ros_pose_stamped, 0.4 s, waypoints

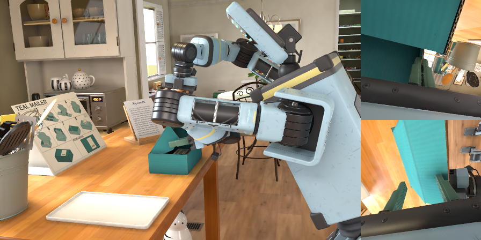R 511 18 1135, 15 2 -99, -97 -18 -16, 62. L 499 101 1021, 95 21 -22, -22 98 -2, 2. Base. Camera -120 1285 1365, 44 -88 -19, -90 -43 -5
right_pose: {position: {x: 0.5114, y: 0.0182, z: 1.1352}, orientation: {x: -0.767, y: 0.637, z: -0.051, w: 0.059}}
right_gripper: {position: 0.0617}
left_pose: {position: {x: 0.4992, y: 0.1011, z: 1.0209}, orientation: {x: -0.093, y: 0.774, z: 0.060, w: 0.623}}
left_gripper: {position: 0.0022}
base: {forward: 0.0000, left: 0.0000, turn_left: 0.000}

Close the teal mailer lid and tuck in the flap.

right_pose: {position: {x: 0.5171, y: 0.0183, z: 1.0849}, orientation: {x: -0.768, y: 0.636, z: -0.050, w: 0.057}}
right_gripper: {position: 0.0558}
left_pose: {position: {x: 0.5002, y: 0.1008, z: 1.0215}, orientation: {x: -0.093, y: 0.778, z: 0.061, w: 0.618}}
left_gripper: {position: 0.0003}
base: {forward: 0.0000, left: -0.0002, turn_left: -0.001}
